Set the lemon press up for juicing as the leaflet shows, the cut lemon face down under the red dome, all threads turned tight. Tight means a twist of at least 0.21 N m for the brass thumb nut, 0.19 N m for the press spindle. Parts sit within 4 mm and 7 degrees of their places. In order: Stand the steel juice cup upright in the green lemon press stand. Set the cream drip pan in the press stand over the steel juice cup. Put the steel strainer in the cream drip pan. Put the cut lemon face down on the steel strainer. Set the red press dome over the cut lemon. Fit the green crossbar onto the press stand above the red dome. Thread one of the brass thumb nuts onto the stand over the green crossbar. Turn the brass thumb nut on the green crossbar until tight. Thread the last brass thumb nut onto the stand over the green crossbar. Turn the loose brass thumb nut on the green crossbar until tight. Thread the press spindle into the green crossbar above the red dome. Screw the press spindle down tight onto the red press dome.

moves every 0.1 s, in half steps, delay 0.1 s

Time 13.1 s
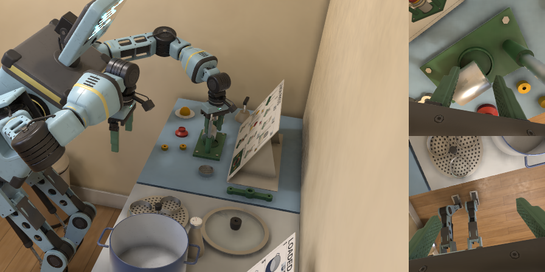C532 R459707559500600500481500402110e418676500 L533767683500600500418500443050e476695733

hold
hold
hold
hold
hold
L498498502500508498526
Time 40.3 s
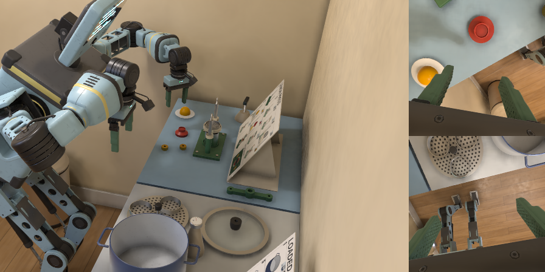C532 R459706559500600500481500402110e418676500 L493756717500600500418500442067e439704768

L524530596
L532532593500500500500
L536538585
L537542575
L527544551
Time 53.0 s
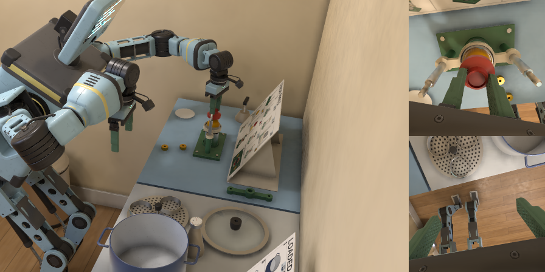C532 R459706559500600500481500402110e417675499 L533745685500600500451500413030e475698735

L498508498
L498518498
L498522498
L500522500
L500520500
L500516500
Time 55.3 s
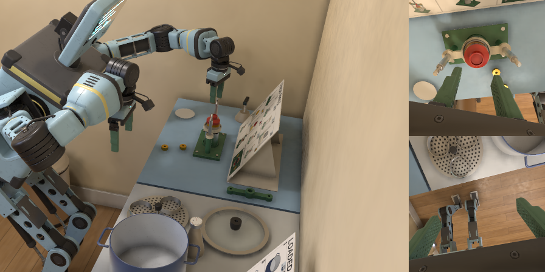C532 R459706559500600500481500402110e418676500 L532730685500600500451500413044e475692734

hold
hold
B501498496
B505494485
B510487469
B515481454
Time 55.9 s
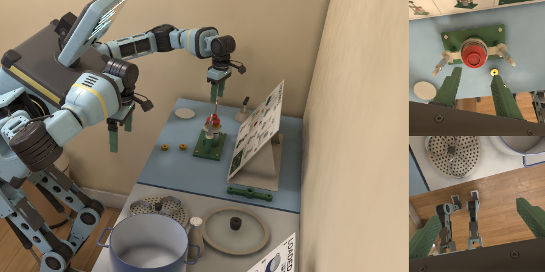C532 R458706557500600499479499402110e416676498 L534729681500600500449500414044e478691730

B518475442
B520472435
B521471432
B520472433
B518474439
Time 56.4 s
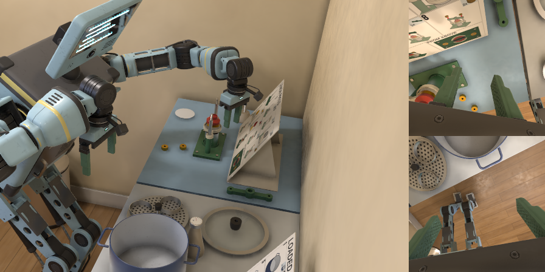C532 R446707525500600500458500409110e392676477 L547729629500600500432500427044e502691690

B515479449
B511485462
B507491478
hold
hold
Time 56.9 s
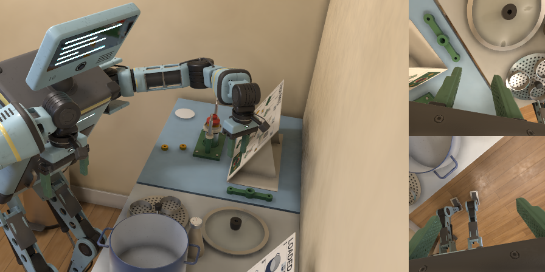C532 R431707502500600500443500418110e369676464 L548729588500600500420500440044e515691656

hold
hold
hold
hold
hold
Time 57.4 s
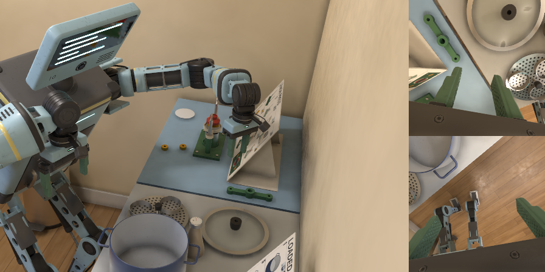C532 R432707503500600500443500418110e370676465 L548729589500600500420500440044e515691656

hold
L512516510500502500512
L526534522502506502500
L539554535506514504500
L547568541508520504500
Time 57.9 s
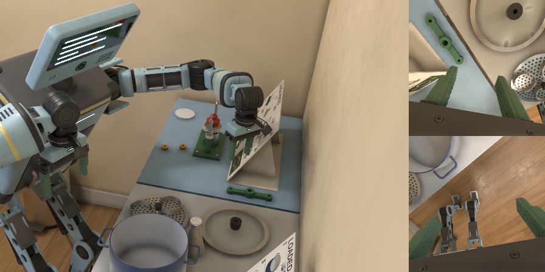C532 R432707503500600500443500418110e370676465 L552734592499600501418500443056e515693657

L549578541508524504500
L547582539510526504500
L541586537510526504500e504526486
L537588533510524504500
L530588527510524502500
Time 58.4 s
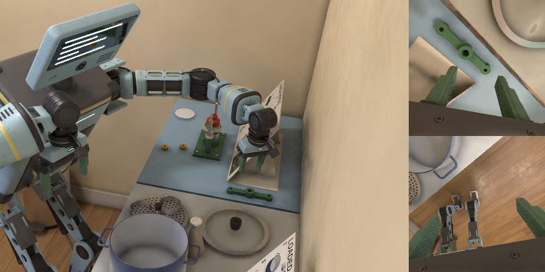C532 R432706503500600500443500418110e370676465 L564756603495599511407500463056e516701655

L522588520510520502500
L514572512506512500500
L506550504
L500526502
hold
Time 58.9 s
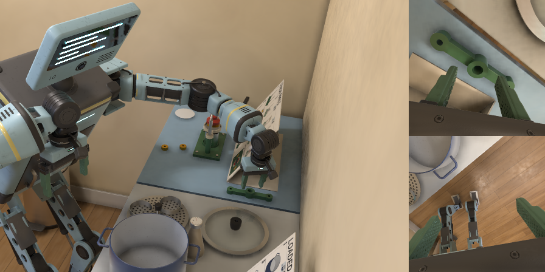C532 R432707503500600500443500418110e370676465 L569775606495598517403500475056e517710651

hold
L500498500500502500500
hold
hold
L500512504500498500500
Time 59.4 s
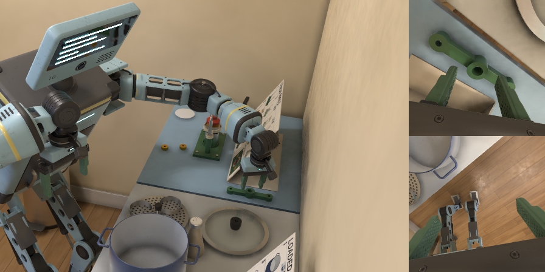C532 R432707503500600500443500418110e370676465 L568775606496598517403500476056e517711651

L498524506500496500492
L498528506
L500522502
L500514500
hold
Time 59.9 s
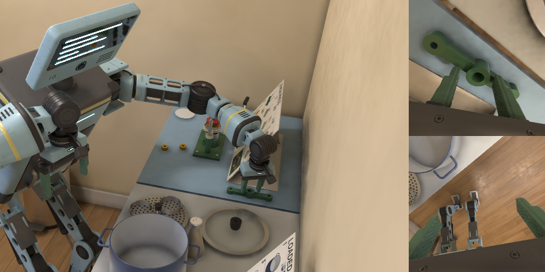C532 R432707503500600500443500418110e370676465 L568780607496598517403500474048e516713652

hold
L500498500500500500479
hold
L500500500
hold
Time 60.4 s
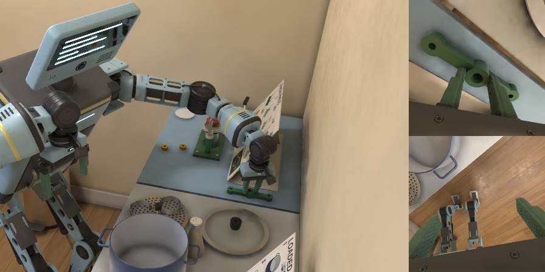C532 R432707503500600500443500418110e370676465 L568780607496598517403500474034e516713651

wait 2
L500476500500500500490
L500450500e500470510
L500420498e502456508
L498400498500498500500
L498392488500490500500
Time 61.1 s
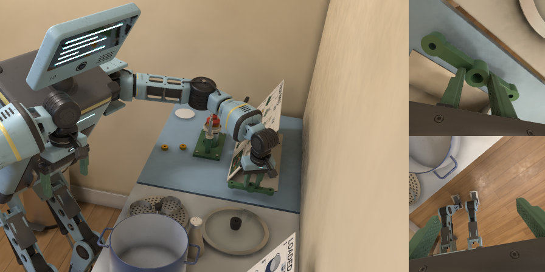C532 R432707503499600500443500418110e370676465 L568771607496598517403500474034e517708653

L494396478500478500500
L487404462500466500500
L481412448500458500500
L471420433500454500500e495458448
L463428427500452500500
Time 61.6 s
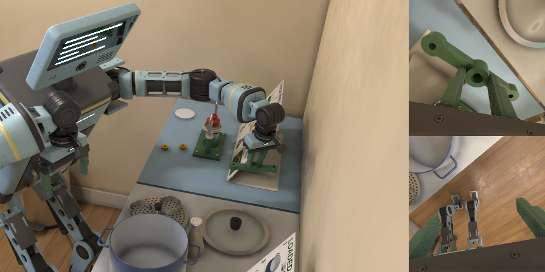C532 R432706503499600500443500418110e370676465 L565744600492599515413500451034e517698647

L453436427500452500500
L443446429500452502500
L431454435500452502500e490466482
L419460442500452500500e494466498
L409470456502452500500e496478516
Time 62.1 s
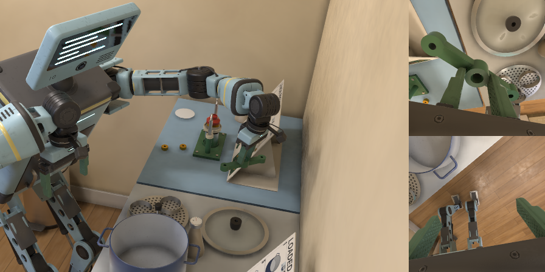C532 R432707503499600500443500418110e370676465 L552728580486598510443500418034e515689636

L403480468500452502500
L400494480500456502500
L404504490500464502500
L428516499500478502500
L456522501500490500500
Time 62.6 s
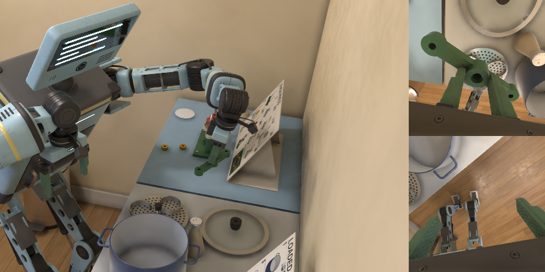C532 R432706503500600500443500418110e370676465 L526724572483599504481500402034e515686643

L480518502
hold
hold
hold
B500501501
B499505505
